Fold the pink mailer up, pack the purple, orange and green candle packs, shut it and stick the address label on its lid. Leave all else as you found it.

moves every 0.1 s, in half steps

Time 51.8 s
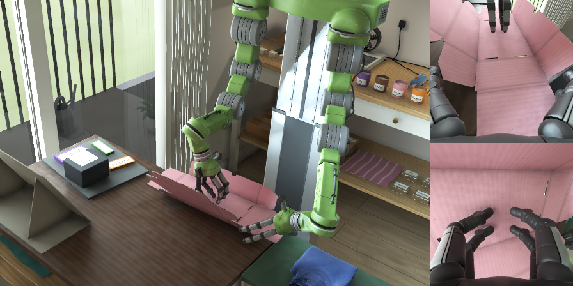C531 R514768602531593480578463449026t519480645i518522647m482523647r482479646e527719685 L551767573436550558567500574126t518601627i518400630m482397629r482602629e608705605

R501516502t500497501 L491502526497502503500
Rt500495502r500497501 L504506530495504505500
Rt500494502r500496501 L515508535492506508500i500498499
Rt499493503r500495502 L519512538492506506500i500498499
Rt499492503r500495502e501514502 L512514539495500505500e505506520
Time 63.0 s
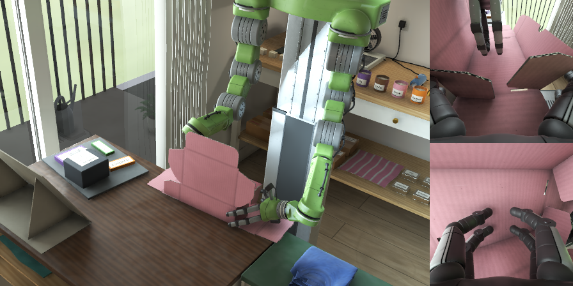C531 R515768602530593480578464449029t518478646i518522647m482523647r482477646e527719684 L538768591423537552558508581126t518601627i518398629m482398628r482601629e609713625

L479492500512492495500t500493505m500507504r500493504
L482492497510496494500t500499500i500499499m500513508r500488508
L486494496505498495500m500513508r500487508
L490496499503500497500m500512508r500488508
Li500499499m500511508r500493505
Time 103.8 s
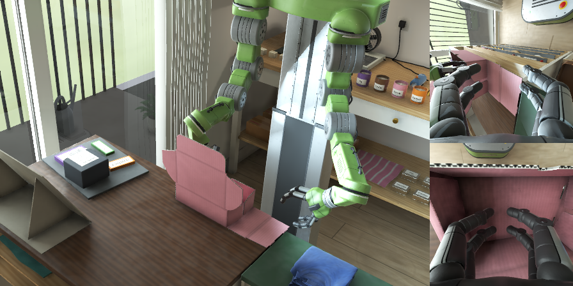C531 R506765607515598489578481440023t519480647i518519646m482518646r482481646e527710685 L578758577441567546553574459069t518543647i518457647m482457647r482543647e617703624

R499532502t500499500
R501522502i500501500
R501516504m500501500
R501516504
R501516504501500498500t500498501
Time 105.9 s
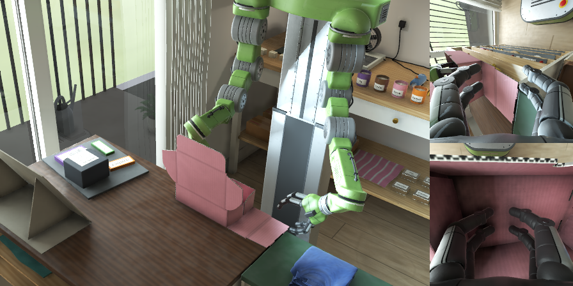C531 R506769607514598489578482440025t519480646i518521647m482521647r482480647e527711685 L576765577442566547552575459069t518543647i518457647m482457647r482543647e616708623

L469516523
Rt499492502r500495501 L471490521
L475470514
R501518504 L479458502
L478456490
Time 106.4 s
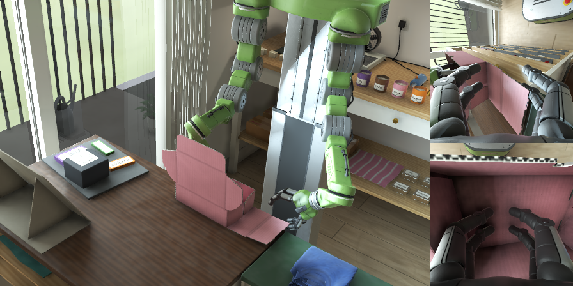C531 R506769607515598489578482440025t519480646i518521647m482521647r482479646e527711684 L569762581442567546552574457069t518543647i518457647m482457647r482543647e615708627

Rt499491503 L470456479
L464460473
L457462474
L457462476r500498500
L457462484
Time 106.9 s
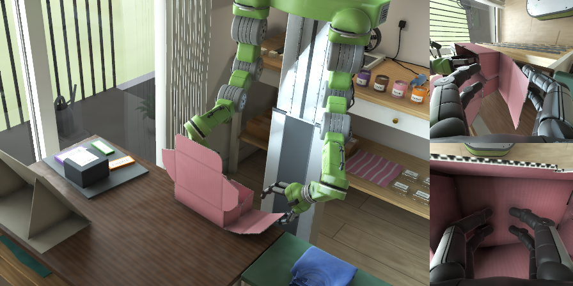C531 R506768607514598488578482440026t518479646i518521647m482521647r482477647e527711684 L560752575442567547552574458070t518543647i518457647m482457647r482545647e612702620

L457460490r500497500
L456460500
Rr500498502 L456460509r500499500
Rr500499502 L455462519t500498500
Rt501492503 L456466525500500500500t500497499
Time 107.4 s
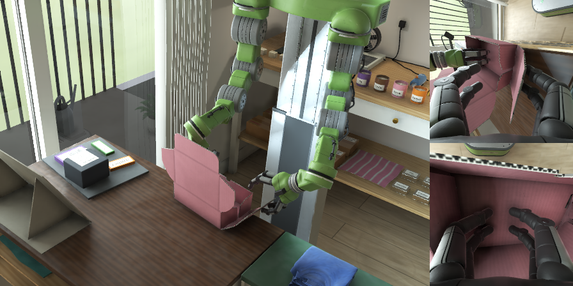C531 R505768606514598488578482440026t518479647i518521647m482521647r482477647e527711684 L549742575442567546552574458071t519544647i518457647m482457647r482543647e608698619

Rr500499501 L455472529499500498500
Rr500500501 L454478533497500497500
Rt501491502 L453484537497500495500
L453490537495500495500
L452498539492500492500
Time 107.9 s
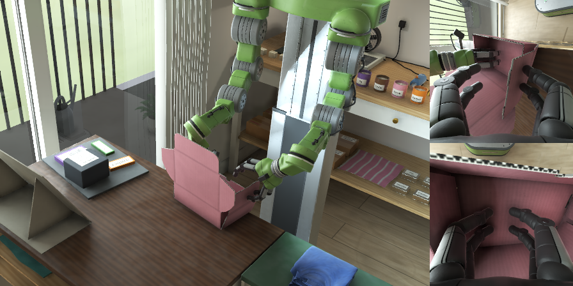C531 R505768607514598488578482440026t518479647i518521647m482521647r482478647e527711684 L537737583445571544555570456069t519542646i518457647m482457647r482543647e604697624

Rr500501500 L454506539491500489500t500499501
Rt501492502e501504504 L455514537487500486500e484518521
L458524534484500481500
L462534533478500473500
L467542528472500467500t499501501
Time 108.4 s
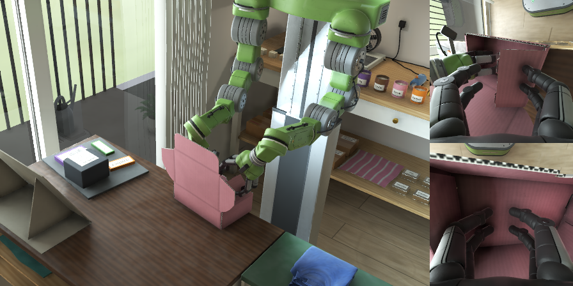C531 R505768607514598488578482440026t518479646i518521647m482521647r482478647e527711684 L527742591459584534566554447068t519542647i518457647m482457647r482543647e600700630

Rr500501500 L476544520470500465500
L484540514473500470500t499501500
L492528506482500481500
L499520502491500489500r500501500
hold
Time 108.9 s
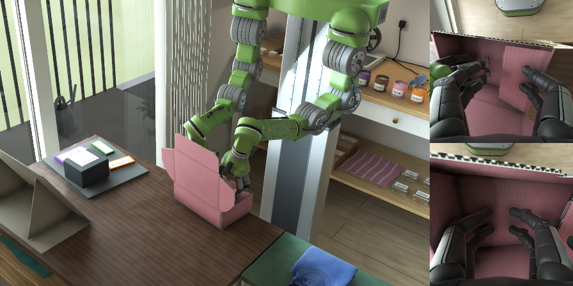C531 R505769607514598488578481440025t518480646i518521647m482521647r482479646e527711684 L523750594480597516575526439068t518542647i518457647m482457647r482542646e594702633

Rr500501501 L504508501t500502500
hold
Rt502492503 Lr500502500
hold
Lt500503500r500502500
Rt501492502r500499500 L504506499
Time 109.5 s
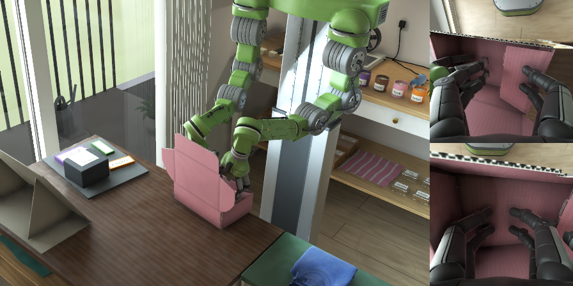C531 R505768607514598488578482440025t519480646i518521647m482521647r482480647e527711684 L524751594480597516575525439069t518542646i518457647m482457647r482542646e594702633

Lr500503500
hold
Lr500503501
L504502499t501504501
Rr500498501 L508492494503500503500
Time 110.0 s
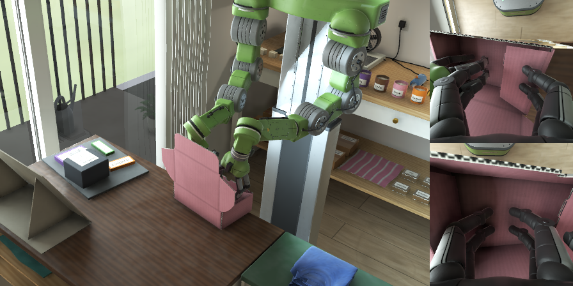C531 R505769607514598488578482440025t519480646i518521647m482521647r482480646e527711684 L524750594480597516575526439069t518542647i518457647m482457647r482542647e594702633

Rt500492503 L516480488507500506500t501499500i500503500m500503500r500499500
L527460478509500511500t500492500i500508500m500508500r500492500
L538444469514500516500t500489500i500512500m500512500r500488500
L551436456519500522500t500488500i500512500m500512500r500488500
L562442449522500525500t500497499i500504499m500504499r500496499e527478468
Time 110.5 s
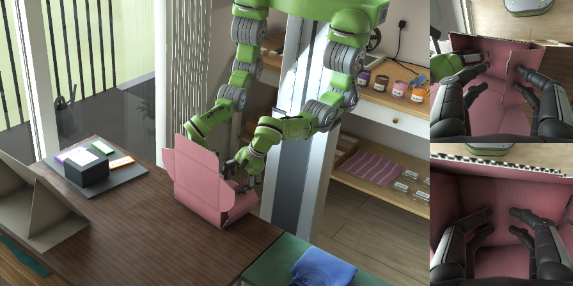C531 R505768607514598488578482440026t519479646i518521647m482521647r482479647e527711684 L533738586467591527570542443047t519532647i518469647m482469647r482532647e598697630

Rr500498500 L572456441522500527500t500493498i500510498m500510498r500490498e530486460
L578474434522500527500t500489497i500516496m500516496r500484496e531488455
L578500434522500525500t500488498i500516497m500516497r500484497e528490450
L572528441521500522500t500502501i500497501m500497501r500503501e526498449
L555556457517500521500t500506502e522514456
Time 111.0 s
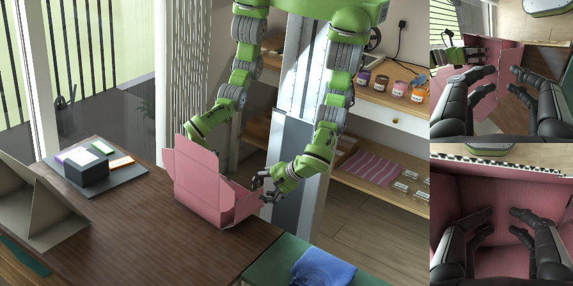C531 R505769607514598489578482440026t519479646i518521647m482521647r482479646e527710684 L551737570448574543557568454028t519524645i518480645m482480645r482521645e606695618

Rt500493503 L534574474514500518500i500490503
L510578494508500510500m500495501
L487570511
L467550528i500499500
Rt500494502r500501500 L456528540
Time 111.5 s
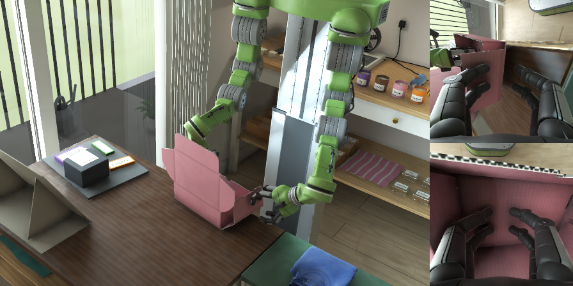C531 R505768607514598489578482440025t518480647i518521647m482521647r482478646e527710684 L550753572443567547552574457039t519528646i518473647m482472646r482528646e608703615

L451512543497500497500
L449504544495500495500
L452500541494498492500
L455500537492498492500
L462502533487500488500
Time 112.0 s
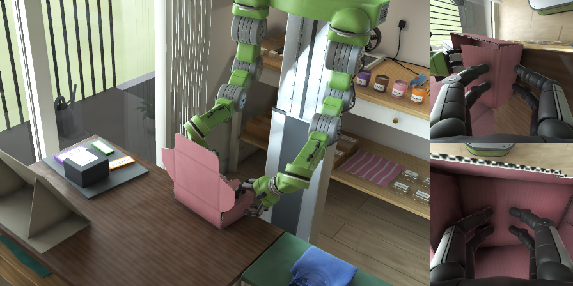C531 R505769607514598489578482440025t518480646i518521647m482521647r482479646e527710684 L538754582447573543557568454040t519528646i518472646m482472646r482528646e604706624

L467502528478498482500
L474506526466496474500
Rr500500501 L480510521451496468500
L485516517439494465500
Rt500493502 L486522513435490466500
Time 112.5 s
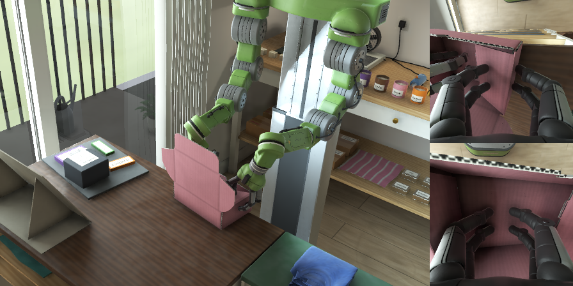C531 R505769607514598489578482440025t518480646i518521647m482521647r482479647e527710684 L533757586469595506572528437042t519530646i518471646m482472646r482528646e603709636

L492524508435488478500
L495526505439488496500t499497500
L502526501444492514500
L509522498452496524500
Rr500499501 L511520497462500527500t500497500i500502501
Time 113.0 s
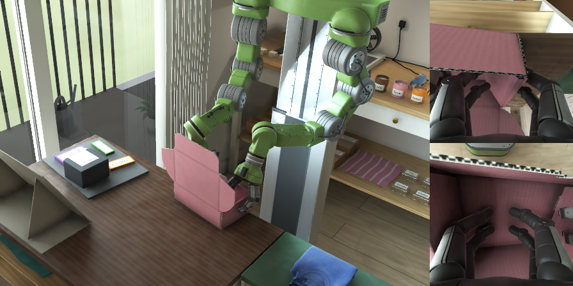C531 R505769607514598488578482440025t518480646i518521647m482521647r482479647e527710684 L533762585467585459578500437041t518527647i518471646m482472646r482528646e615718651

Rt501492503 L509518496471500523500t500499500
L509514496479500517500t501501500
L507510496487500511500t501497500m500502500r500498500
L505508495t500491500i500501499m500508500r500492500
Rt501492502 L505508495498500501500t500488500i500501499m500511500r500489500
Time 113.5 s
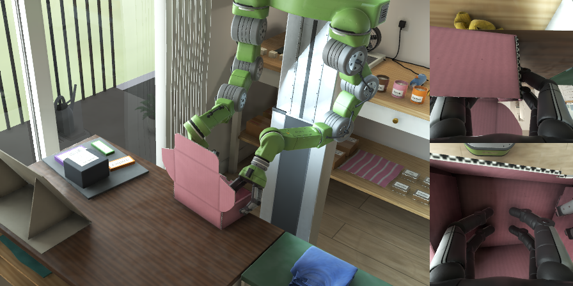C531 R505768607514598488578482440025t518480646i518521647m482521647r482480647e527710684 L534763584458575449578501437036t518522647i518470647m482476646r482524646e624721658

L507508498t500488500m500511500r500489500
Rr500498500 L507508498t500500499i500501500m500511500r500489500
Lt500497498i500506499m500503499r500499499
Lt500493496i500512497m500509496r500496497
Lt500488496i500516496m500514494r500491495
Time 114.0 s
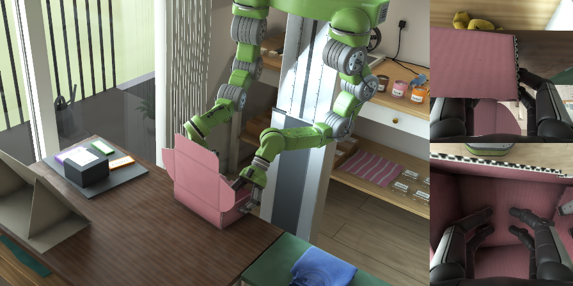C531 R505769607514598488578482440025t519480646i518521647m482521647r482479646e527710684 L534763583458574448578500437029t518518646i518473646m482481646r482516645e625721658

Lm500515494r500489495
Lt500489496i500509498
Rt500492503r500498501 Li500506499r500491497
Lt500487495i500511498m500517493r500487495
Lt500478490i500524491m500529485r500475487
Lt500472485i500534484m500537477r500466480
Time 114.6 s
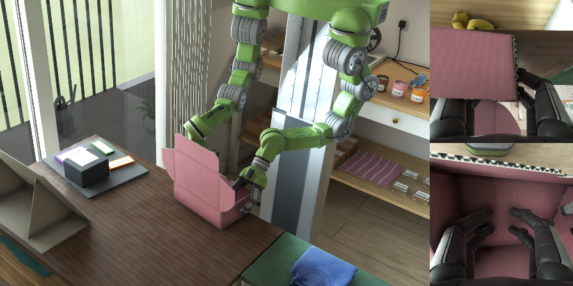C531 R505769607514598488578482440025t519480646i518521647m482521647r482479646e527710684 L534764583458575448578500437020t518515646i518479645m482485645r482513644e624721658

Lt500472484m500537477r500466479
Li500530486
Lt500475486i500520490m500533480r500469481
L497500503i500513494r500472482
Rt500494503 L497498503
L497496503
hold
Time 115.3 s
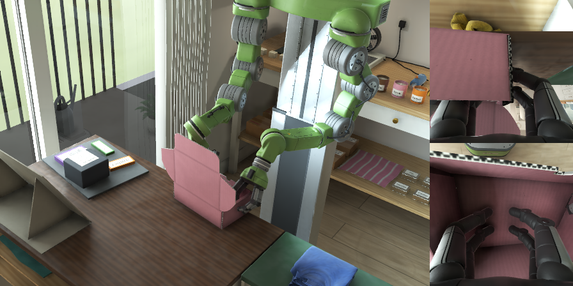C531 R505768607514598489578482440026t519479647i518521647m482521647r482478647e527710684 L535764583459575448578499437003t519510644i518491641m482490643r482509643e625721658

Rt500495502 L497496503
L497498503
L495500503
L495502503
L497504503
Li500513495m500532480r500471482
Rt499495502
Rr500499501
hold
Rr500499501 L498500501500500500500
Rr500499500
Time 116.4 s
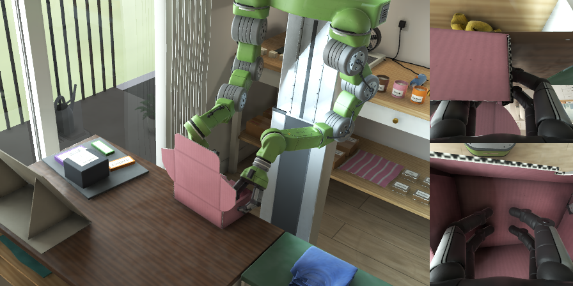C531 R505768607514598489578482440026t518479647i518521647m482521647r482479647e527710684 L535764583459575448578499437003t519510644i518491641m482490643r482508643e625721658

Rt500495501 L498500501
Rr500499500
L500500500500500500500
Rt500495502
hold
hold
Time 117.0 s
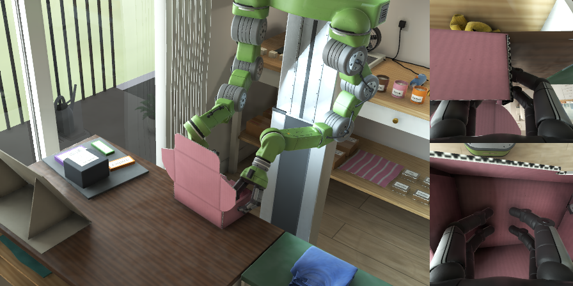C531 R505769607514598489578482440025t518480646i518521647m482521647r482479646e527710684 L535764583460575448577498437003t519510644i518490642m482490643r482508643e624721658

L500500500500500500500t499477486i500513495m500532479r500471481
Rt500495503
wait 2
Rr500498502
Lt500482490i501505499m500526485r500478487
Rr500498501 Lt500486493i501498502m500520490r500484492
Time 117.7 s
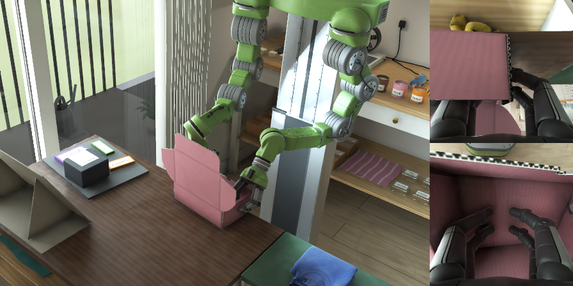C531 R505768607514598489578482440025t518480646i518521647m482521647r482479647e527710684 L535764583460576448577498437003t518510644i518490642m482489643r482508643e624721658

Rt500494502 Lt500489495i501494503m500517492r500487494
Lt500491496i500494503m501514494r501490496
Lt500493497m501512495r501493497
Li500497500m501511495
Lt500494497m501510496r501494497
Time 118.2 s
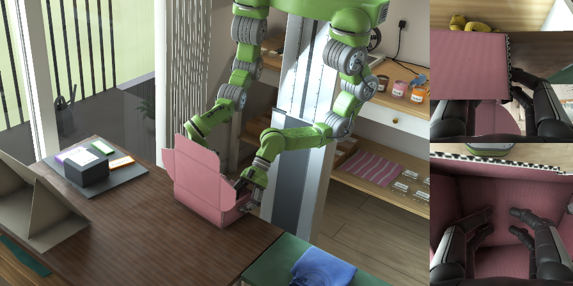C531 R505768607514598489578482440025t518480646i518521647m482521647r482479647e527710684 L535764583460575448577498437011t519510644i518483645m482488643r482509643e624721658

Lm501509497r501495498
Lt500495498i500499500r501496498
hold
R505516505 Lt499496498i500498501m501509497r501497499
R503508505t500494502 Lt499498499i500496501m501505498r501499500
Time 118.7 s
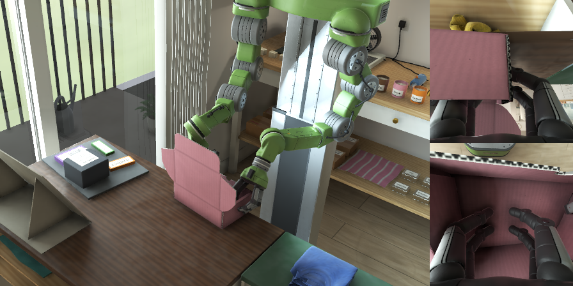C531 R505768607514598489578482440025t518480647i518521647m482521647r482479647e527710684 L535764583460576448577498437013t518510644i518481645m482488644r482509643e624721658

R501496504499502498500 Li500495501m501504499r501501500
R497476503 Lt500498499i500497500m501504499r501500500
R495452503498504499500 Lt500497498i500501499m501506498r501499499
R495430503t500500499r500501500 Lt500498499i500501500m501504499r501499500
R499422504t500507499i500496500m500496500r500506499 Lr501500500
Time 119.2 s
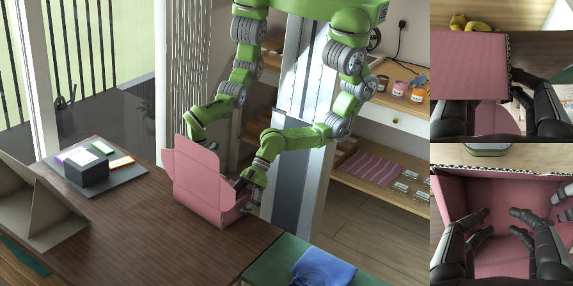C531 R504758607515598487576481438030t518475648i518521647m482521647r482478647e527707685 L535764583460576448577498437015t518511644i518479645m482488644r482510643e624721658

R505424495495500495500t500509499i500495500m500494500r500507500 Li500499501
R514432485487498486500t500508499i500495500r500507499 Lt500496499i500501500m501506499r501497500
R527450470472498472500t500507499i500494500m500494500r500506500
R539468457461498462500t500506500i500495500m500494500r500506500 Li500502499
R545482448454496456500t500505500i500495500m500494500r500505500 Lt500496499i500502499m501507498
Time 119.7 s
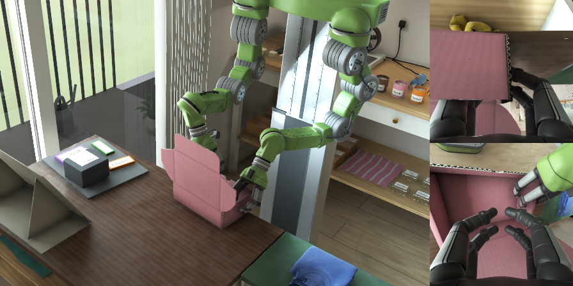C531 R511744599535588467570453446010t518487647i518513647m482512647r482488647e525703686 L535764583460576448578498437014t518511645i518480645m482488644r482510644e624721658

R548490445454496456500t500505500i500494500m500494500r500506500
R548496445460498464500t500506500i500494500m500494500r500506500 Li500499500
R547500449471500476500t500506500i500494500m500494500r500506500 Lt500495498i500500501r500497498
R544506452485500488500i500497499m500497499r500503499 Lt500494498i500501500m500509497r500495498
R542508453t500509495i500486493m500485493r500515493 Lt500494497i500504499m500510496r500494497
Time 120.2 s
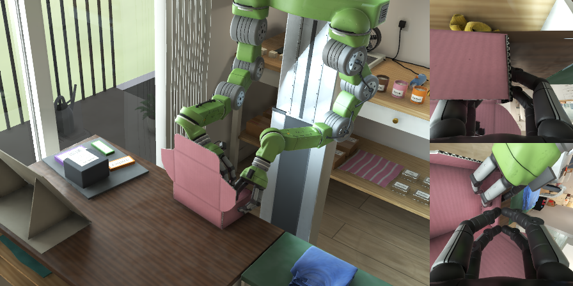C531 R524743585554567449556426462000t518494647i518507647m482507647r482493647e525709686 L535764583460576448578498437013t518510645i518481645m482488644r482510644e624721658

R539510455t500519489i500471483m500471483r500529483 Lt500494497r500494498
R536508460t500519489i500472484
R526506472t500511495i500483492m500482491r500518491 Li501500500
R517504484t500503499i500494498m500493497r500507497
R508502494t500501499i500496499m500496498r500504498
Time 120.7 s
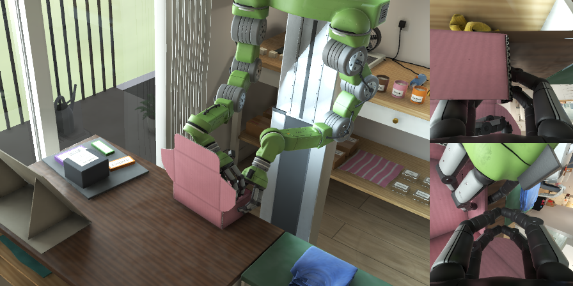C531 R531745577554567449556426463000t518494647i518506647m482506647r482494647e526708680 L535764583460576448578498437010t518510645i518483644m482488644r482509644e624721658

Ri500496498
Rt500502498i500496498
hold
Rm500496497r500504497
hold
R499500502m500496498r500504498
Ri500497498
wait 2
R501504502t500502499
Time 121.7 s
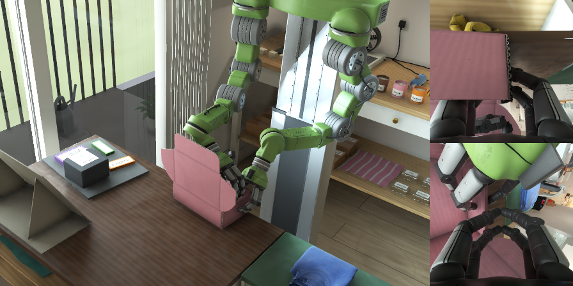C531 R530745577554567449556426463000t518493646i518506646m482506646r482494646e526709680 L535764583460576448578498437010t518510645i518483644m482488644r482509644e624721658

R502510501
R502516501
R502518501
R501520502
R501520502
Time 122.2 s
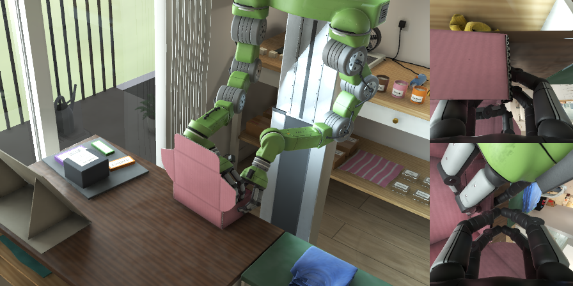C531 R531750577554567449556426463000t518493646i518506646m482506646r482494646e526710680 L535764583460576448578498437010t518510645i518483644m482488644r482509644e624721658

R499518504
R496518505t500505498i500490496m500490495r500510495
R496522505t500515492i500474485m500474484r500525485
R496526505t500523485i500461472m500461471r500536473
R496528505t500523485i500459470m500460470r500536473
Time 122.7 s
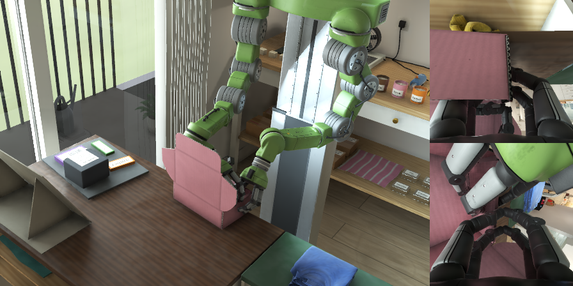C531 R530752577554566448556426463000t519500643i518508646m482507646r482499643e526711680 L535764583460576448578498437011t518510645i518483644m482488644r482509644e624721658

R496532507
R496534507m500459470r500533475
R498536508i500457469m500457468 Lm500511495r500495498
R498538508t500518488m500456468r500531477
R498540508
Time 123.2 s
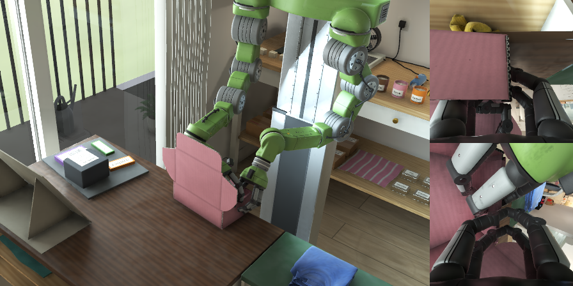C531 R529753577554566447556425464000t519505641i518511647m482510648r482503642e526711681 L535764583460576448578498437011t518510645i518483644m482487645r482509644e624721657

R498540508504498499500t500517489i500455469m500455468
R498540508m500454467
Ri500454468
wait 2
R501530504 Lt500487494i500510497m500522489r500486493
R501518504 Lt500478488i500524489m500534479r500473484
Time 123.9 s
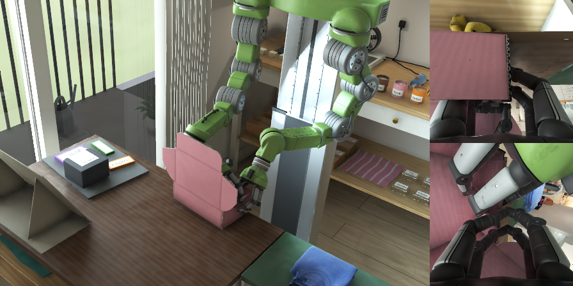C531 R529754578554565447555425464000t519506641i518512648m482511648r482504642e526711681 L535764583460576448578498437009t518510645i518485644m482487645r482509644e624721657

R503500503 Lt500475485i500527486m500538474r500470480
R508476502 Li500521489
R508454508 Li500520490m500538474r500471481
R505438520499500502500t500519487r500531476
R497442541505500505500 L499500504498500506500
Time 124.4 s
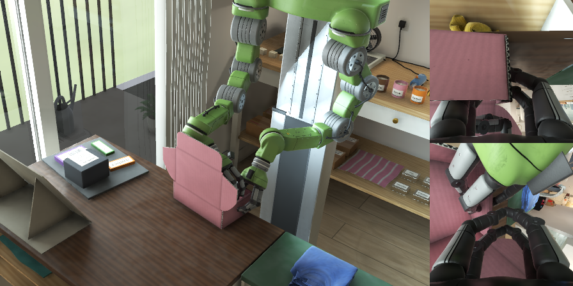C531 R530746579554567448556426463000t519502642i518510648m482510648r482502643e527709682 L535764583460576449577498437003t518508644i518489643m482488644r482507643e624721658

R488450559510500509500t500519487i500456468m500455467r500530476 L495502503498500508500
R477460575517500513500t500507494i500469480m500468479r500517487 L489504495
R467472584524500519500t500484502i500498495m500498494r500489500 L486504484499498504500
R459478588529500522500t500470504i500521499m500520498r500468504 L481504472499496502500
R457482588531500523500t500473504i500526501m500524500r500466505 L480504466
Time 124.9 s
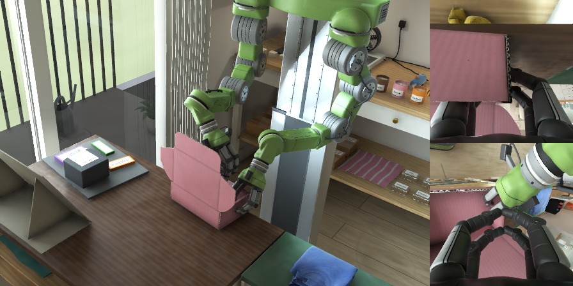C531 R523736599543581460565442451005t519488644i518509644m482511645r482493643e529705691 L532764580459575448578499438003t518508644i518489643m482488644r482507643e621721656

R458484586531500523500t500479502i500524502m500522502r500474503e505478518 L482504468499498502500
R461486581529500522500e504488516 L485502477
R472488563522500518500r500496500e501496511 L491502487
R482492543515500512500i500501500e501496504 Lt501482490i500515494m500530482r500477487
R490498522 L501502498t500494497i500505498m500511495r500492496
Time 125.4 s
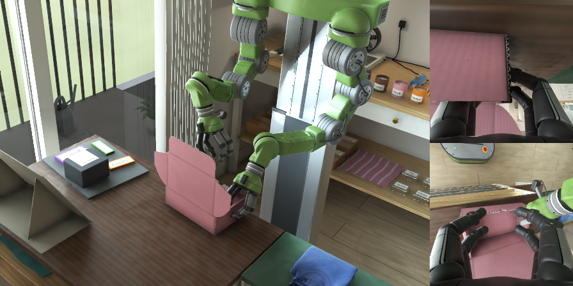C531 R514734617527593477572464441050t519467646i518533647m482532647r482467646e530702695 L529764575460575448579499438003t518508644i518489643m482488644r482507643e617722653

Lt500501500i500499500m500500501r500501500
R500500500502500501500 L499502498499500502500t500501500i500499500m500499500
R502498501502500501500 Lt500501500i500498500m500499500r500502500
L501500498500500500500t500502500i500498500m500499499r500502500
L501498498501500498500t500507500i500493501m500495500r500508501
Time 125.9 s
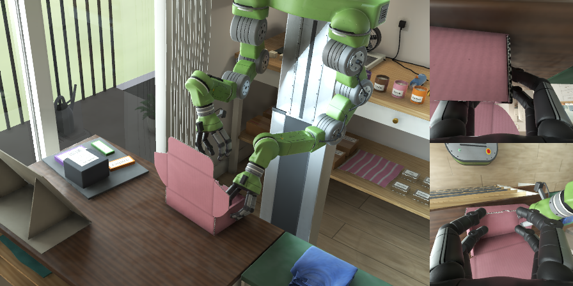C531 R513733618527594478573466441050t519467646i518533647m482533647r482467647e530701695 L529764574460576448579500439009t518511645i518486643m482485645r482510643e616722652

L497490495508500494500t500513501i500486502m500489501r500512502
L494478492518500486500i500483503m500489501r500512502
L490458491532500475500t500507501i500490502m500494501r500509502
L490444491542500466500t500503501i500498501
R500500500 L495430495545500463500i500504501r500503501
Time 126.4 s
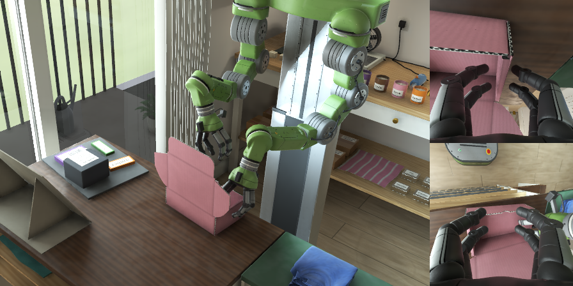C531 R513733618527594478573466441050t519467646i518533647m482533647r482467647e530701695 L528758573473590466579500439037t518524646i518471646m482475646r482523646e603715642

L500428500542500466500
L505438504532500475500m500500501
L507454504519500484500
L505476505508500492500r500501500
L503490503
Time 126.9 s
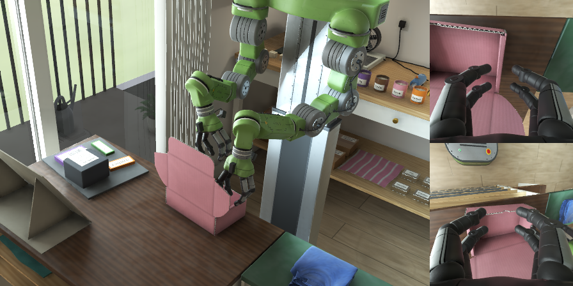C531 R513733617527594478573466441050t519467646i518533647m482533647r482467647e530701695 L528745574491599488579500439034t518525646i518475647m482474647r482524646e591701630

hold
hold
R490502497501500502500 L497490512510504503500
R481502493503502505500 L494478523517506505500t500503500i500497500m500497500r500503500
R466504487507504506500 L499468533525510507500t500509500i500491500m500492500r500509500
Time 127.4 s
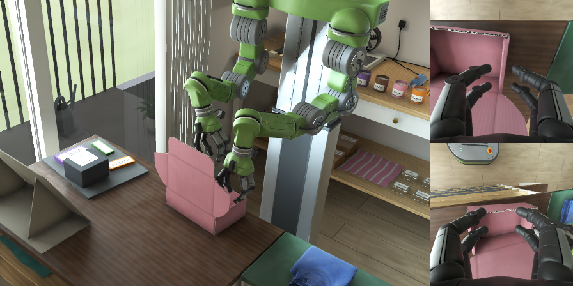C531 R512734617526594479573467440050t519467646i518533647m482533647r482467647e529701694 L528743575490599493578503437034t518525646i518475647m482475647r482525646e590699629

R451506480508506508500 L511464536531512508500t500513500i500487500m500488500r500513500
R443508480508506510500 L538472521527508507500r500510500
R442508486509508513500t500497500i500503500m500503500r500497500 L568484500519504505500
R445506504509510513500t500491500i500508500m500509500r500492500e486496482 L596496483511500505500e545508502
R450504524509512511500t500486500i500514500m500514500r500486500 L609502472505498504500e548518505
